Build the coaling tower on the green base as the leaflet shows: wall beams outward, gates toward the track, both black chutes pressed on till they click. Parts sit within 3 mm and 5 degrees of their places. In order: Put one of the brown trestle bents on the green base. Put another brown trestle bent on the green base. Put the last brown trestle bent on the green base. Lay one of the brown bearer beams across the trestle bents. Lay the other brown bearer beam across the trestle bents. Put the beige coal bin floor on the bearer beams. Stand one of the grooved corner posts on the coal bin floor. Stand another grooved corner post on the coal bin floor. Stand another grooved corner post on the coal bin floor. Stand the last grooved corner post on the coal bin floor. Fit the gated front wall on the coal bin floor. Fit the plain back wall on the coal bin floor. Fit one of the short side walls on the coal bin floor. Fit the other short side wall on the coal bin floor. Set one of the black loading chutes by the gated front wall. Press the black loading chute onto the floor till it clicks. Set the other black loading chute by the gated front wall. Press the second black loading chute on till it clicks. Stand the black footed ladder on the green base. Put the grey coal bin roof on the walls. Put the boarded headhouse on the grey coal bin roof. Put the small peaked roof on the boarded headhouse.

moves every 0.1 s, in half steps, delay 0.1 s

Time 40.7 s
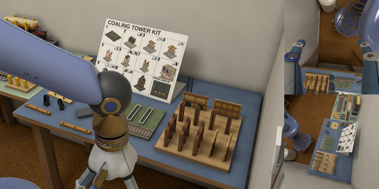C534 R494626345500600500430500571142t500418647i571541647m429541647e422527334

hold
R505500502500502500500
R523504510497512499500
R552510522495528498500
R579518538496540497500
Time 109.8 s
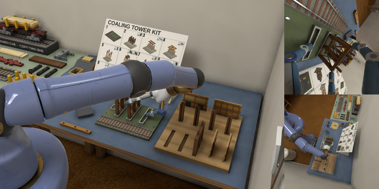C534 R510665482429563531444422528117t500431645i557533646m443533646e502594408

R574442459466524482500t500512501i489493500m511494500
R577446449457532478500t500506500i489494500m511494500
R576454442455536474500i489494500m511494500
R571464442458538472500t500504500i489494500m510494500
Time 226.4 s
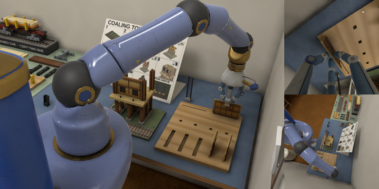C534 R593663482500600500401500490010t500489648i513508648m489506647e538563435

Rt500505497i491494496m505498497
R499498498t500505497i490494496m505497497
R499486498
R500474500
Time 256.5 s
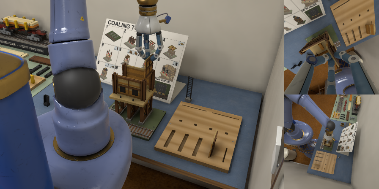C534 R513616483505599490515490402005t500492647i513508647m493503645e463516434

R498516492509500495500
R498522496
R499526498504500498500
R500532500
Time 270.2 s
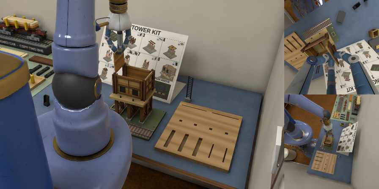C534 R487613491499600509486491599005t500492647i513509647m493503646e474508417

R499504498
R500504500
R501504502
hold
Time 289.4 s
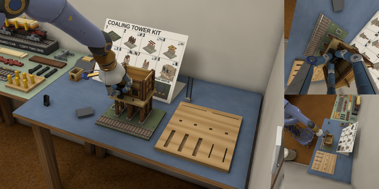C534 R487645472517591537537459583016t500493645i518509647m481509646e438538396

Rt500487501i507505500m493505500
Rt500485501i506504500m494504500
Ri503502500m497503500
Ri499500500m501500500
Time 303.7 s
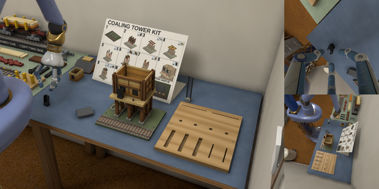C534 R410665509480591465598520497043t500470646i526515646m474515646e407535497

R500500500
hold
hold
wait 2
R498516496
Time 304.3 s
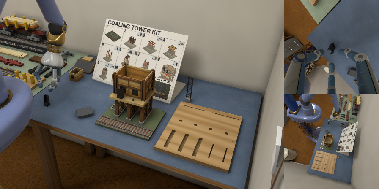C534 R410665509480591464598521497043t500470646i526515646m474515646e407535497

R496530493502502499500
R494536489
R494536488
R494528489
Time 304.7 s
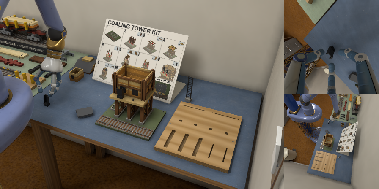C534 R409672507480591465598520496043t500470646i526515646m474515646e408538500

R496518493
hold
hold
hold
Rt500505500i496498500m504498500
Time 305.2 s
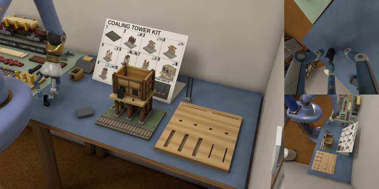C534 R408675506480592465598520496043t500470646i526515646m474515646e409541501

hold
Rt500505500i496498500m504498500
Rt500505500i496498500m504498500
Rt500505500i496498500m504498500
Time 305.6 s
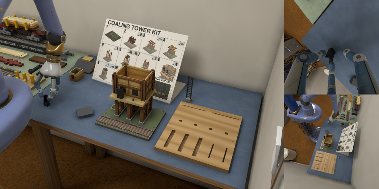C534 R408675506480592465598520496034t500475646i522513646m478513646e409541501

Rt500505500i496498500m504498500
Rt500505500i496498500m504498500
Rt500505500i496498500m504498500
Rt500499500i496498500m499500500
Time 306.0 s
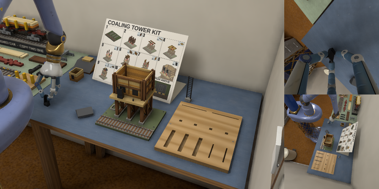C534 R408675506480592465598520496025t500481647i518510646m482511647e409541501

Rt500499500i496498500m499500500
Ri496497500
Ri496497500
Ri496497500
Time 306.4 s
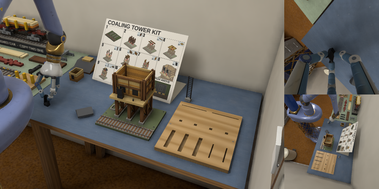C534 R408675506480592465598520496023t500480647i513508647m481511647e409541501

Ri496498500
Ri495498500
Ri495498500
Ri495497500
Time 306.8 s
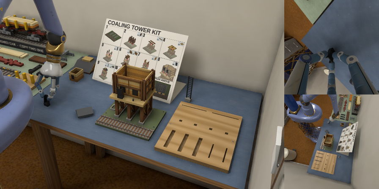C534 R408675506480592465598520496019t500480647i509505647m481511647e409541501

Rt500502499i499499499m502499499
Rt500505498i496497497m506496497
Rt500509497i492495495m510494496
Rt500510497i490494494m512492495
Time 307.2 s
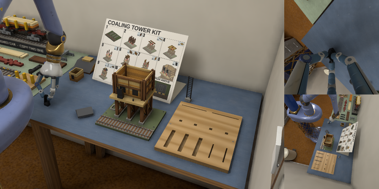C534 R408675506480592465598520496014t500481646i505503646m482511646e409541501

Rt500509496
R500494500i492496495
R500486500
R500482500
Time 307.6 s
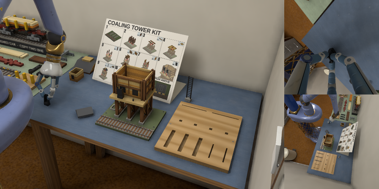C534 R408674506480592465598520496012t500482646i504502645m483511646e409541501

R500484500
R499490498
hold
hold
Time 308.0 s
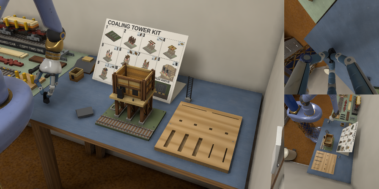C534 R408671506480592465598520496012t500482646i504502645m483511646e408538500

hold
R509490495500508496500
R521478489500518491500
R537462481502532486500m510491495
R550450474503546480500
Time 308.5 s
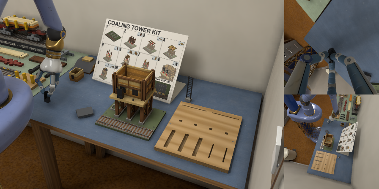C534 R410669505481592467598517489012t500482646i504502645m483511646e407536498

R558442468505554475500
R561442466505558475500
R564442467504562478500
R565446468505562479500
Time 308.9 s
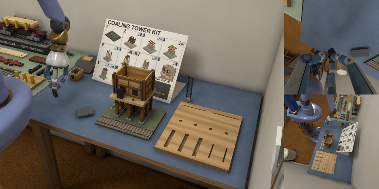C534 R422657499485596477588502452012t500482646i504502645m483511647e405524486

R564448467508562480500
R564450467509562482500
R564454467509562486500
R565456468510562488500
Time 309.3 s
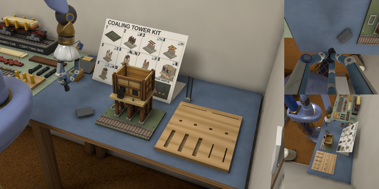C534 R436645491492599489555495417012t500482646i504502645m483511647e403516474

R565458468510562488500
R563462469511564490500
R564464471514564493500
R566466470515562494500
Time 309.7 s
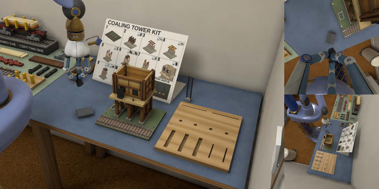C534 R451636484497600500509500400012t500482646i504502645m483511647e403512464

R565468468514562497500
R566472470514564497500
R566476470517562498500
R566480470519562501500
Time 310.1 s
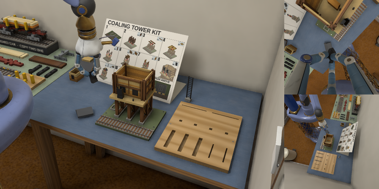C534 R465629478503599512461512409012t500482646i504502645m483511647e405511459

R566484470520562503500
R565490473521562505500t500508497m510491494
R567498472522562507500
R566506470523560509500
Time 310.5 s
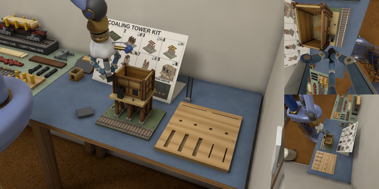C534 R480625471509597524424522439012t500482646i504502645m483510647e411512459

R564522471523558510500e561528500
R560536473522554511500e569534498
R546550480516540510500
R527554491512524505500
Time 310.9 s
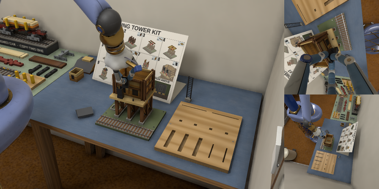C534 R494630465515593535404522482012t500482646i504502645m483510646e424519459

R512542496505512502500
R502524499502504499500t500509496i493497496
R498510501
hold
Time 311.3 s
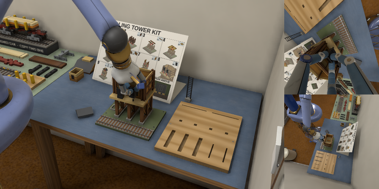C534 R498639464516591538402520495012t500482646i504502645m483510646e433524460

hold
R500500500
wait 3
R501502502
R500504504501500497500
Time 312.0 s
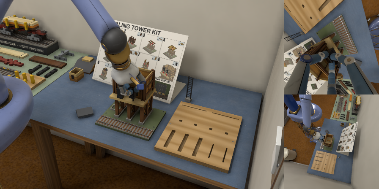C534 R498639464517591538402520495012t500482646i504502645m483510646e433524460

R501508506
R501508506502498499500
R503508505502498499500
R502508504501500497500
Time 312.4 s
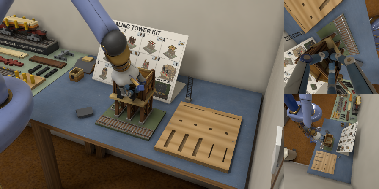C534 R498641465518591539402521494012t500482646i504502645m483510646e434525460

R499508503
R499508503502500499500
R500508500
R500508500
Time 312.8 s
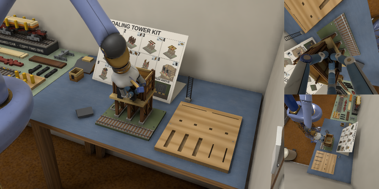C534 R498643466519590539403522494012t500482646i504502645m483510646e435526460

R500508500
R500508500i494496496m509490494
R500506500
hold
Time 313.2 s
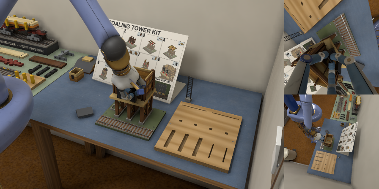C534 R498645466519590540403523494012t500482646i504502645m483510646e436527460

hold
Rt500505498i497499498m505495497
Rt500501500i500500501m501500500
Rt500499500i501501500m499500500
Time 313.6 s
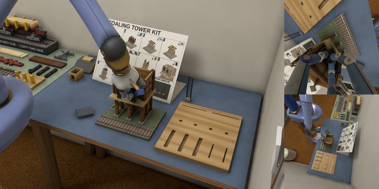C534 R498645466519590540403523494013t500482646i504502645m482510646e436527460

Rt500498500i502501500m499501500
Rt500498500i503501500m499501500
Rt500497500i503502500m498501500
R500500500t500494500i510506501m495503500
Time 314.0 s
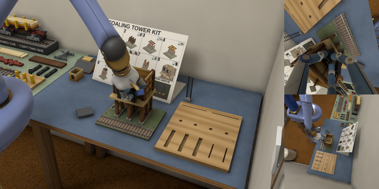C534 R498645466519590540403523494017t500479647i506503645m480511646e436527460

Rt500496500i514508501
Rt500499500m498501500
Ri508505501m501500500
R498492496m503499500
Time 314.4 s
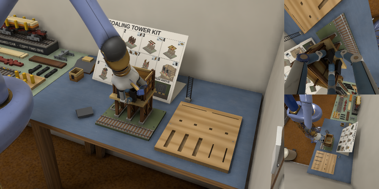C534 R498645466519590540403523494032t500475647i518510646m477513646e436527460

R495478491
R490456485t500494500i506504500m496502500
R481432481t500489500i511506500m491505500
R478414500500494500500t500484500i515508500m486508500
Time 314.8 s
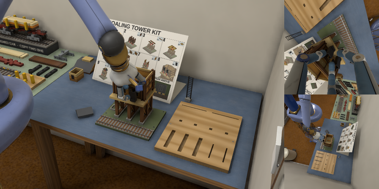C534 R496638463519590540403523495037t500473647i522513646m477513646e433524458

R483402532501484502500t500482500i516509500m484509500
R496394549504476503500t500482500i516509500m484509500
R513392550504474503500
R523418544503480501500i507504500m493504500
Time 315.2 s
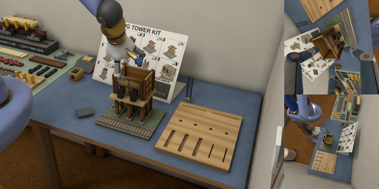C534 R494616470514589543404523483078t500452647i540523647m460523647e420515455

R530468536503490501500
R529522525
R521572514
R510586506
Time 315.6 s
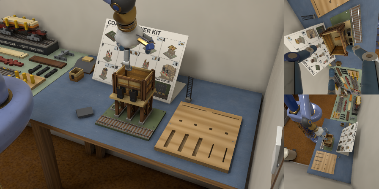C534 R500613477510589545405522477087t500448647i545526647m455526647e422517458

R503572501
R499550498
R500528500
R500514500
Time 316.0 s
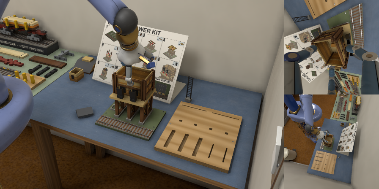C534 R501628477510589545405522477088t500448647i545526647m455526647e430522461

hold
hold
hold
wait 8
R501512502
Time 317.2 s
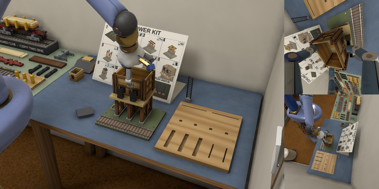C534 R501629477510589545405523477088t500448647i545526647m455526647e431523461

R501522502497500499500
R501522502
R498516501
R500512500
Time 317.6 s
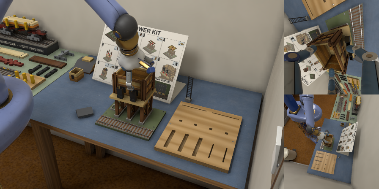C534 R501632477510589544405522476088t500448647i545526647m455526647e432524462

R500508500
R500508500
R500508500501500502500
R499510503
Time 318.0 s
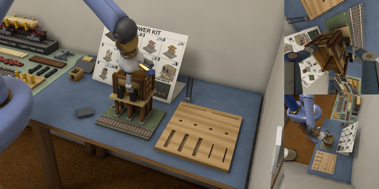C534 R501634477511589544406523476087t500448647i544525646m455526647e433525462

R499514503
Rt500502500i503502501
Ri504502501
Rt500504500i505503501
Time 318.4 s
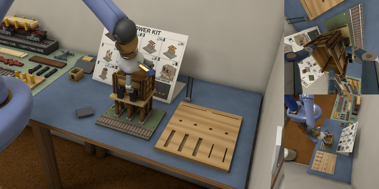C534 R501635477511589544406523476087t500446647i542525646m455526647e433525462

Ri506503501
Rt500505500
Ri507503501
hold
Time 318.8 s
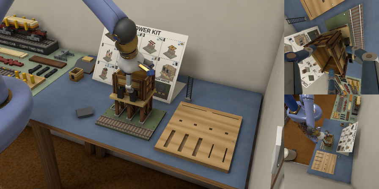C534 R501635477511589544406523476087t500446646i542525646m455526647e433525462

Rt500505500i508503501
hold
hold
Ri507503502
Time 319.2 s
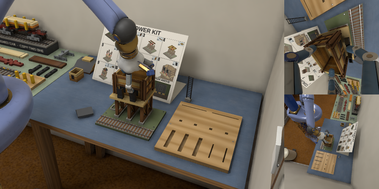C534 R501635477511589544406523476088t500447646i544526646m455526647e433525462

Rt500505500
Rt500505501
Ri504502500
hold
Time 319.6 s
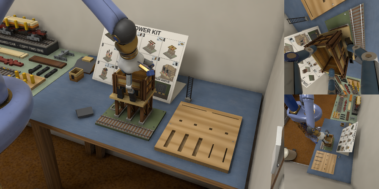C534 R501635477512589544406524477089t500448646i547526648m455526647e433525462

Ri503502499
hold
Ri502502499
hold
R499512503i502503499
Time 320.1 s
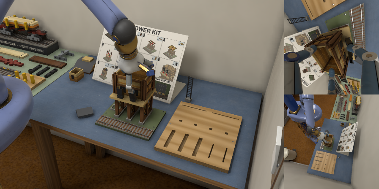C534 R501635477512589545406524477089t500448647i546526647m455526647e433525462

R497514504499502507500
R498518505i502502499
R498520505499500507500
R498524505499498507500i502502500
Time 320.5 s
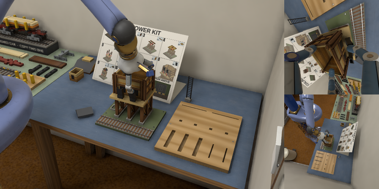C534 R501635477513588545406525478089t500447647i546526646m455526647e433525462

R498524505i502502500
hold
Rt500507501
R498522505t500508501
hold
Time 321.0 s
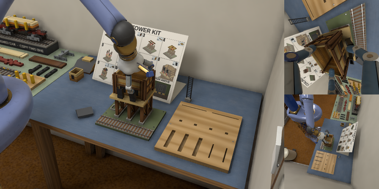C534 R501635477514588546406526478089t500446646i545526646m455526647e434525461

Rt500509501
Ri503502501
hold
Rt500510501
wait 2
Rt500510501
R496518505i503501500
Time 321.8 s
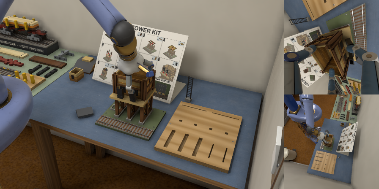C534 R501635477514588546406526478089t500447647i545526647m455526647e434525461

R497510504
R498502501496498509500t500510500
R497496499495498507500t500509500
R499486498496498505500
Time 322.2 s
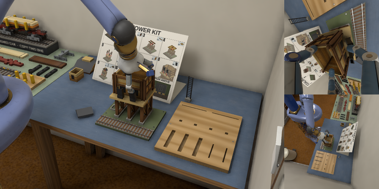C534 R501635478513588545406525477087t500450647i546526647m455526647e433525461

R499474498t500504499
R500470500t500498500i499500500
R500474500t500493500i498499500
R500484500t500492500
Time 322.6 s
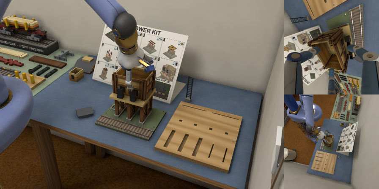C534 R501630477511589544406523476084t500456647i547527647m455526647e431523461

hold
R500498500
hold
hold
hold
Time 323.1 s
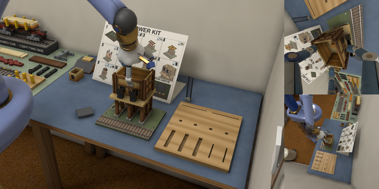C534 R501628477511589544406523476088t500448647i546526647m455526647e430522461

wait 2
R500514500500498500500
R500526500
R500526500
R499520498503498501500
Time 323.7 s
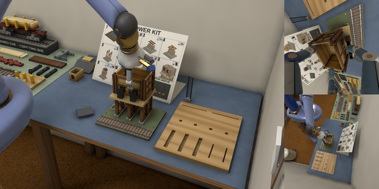C534 R501631477510589544406523475088t500448647i546526647m455526647e431524461

R500516500
R500512500
R498510501
R498510501
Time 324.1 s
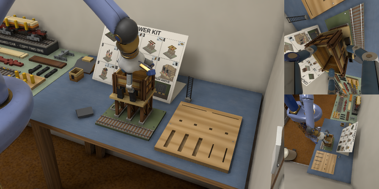C534 R501634477509589545406523475087t500448647i545526647m455526647e434525461

R501512502501500502500
R500514504
hold
Ri505503500
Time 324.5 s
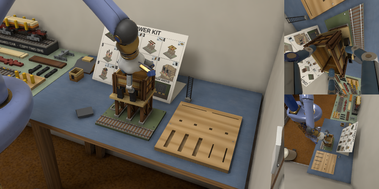C534 R501635477510589545406523475086t500446646i542524646m455526647e434526461

hold
R500512504502500504500t500503500i506504501
Ri506504501
Ri507504501
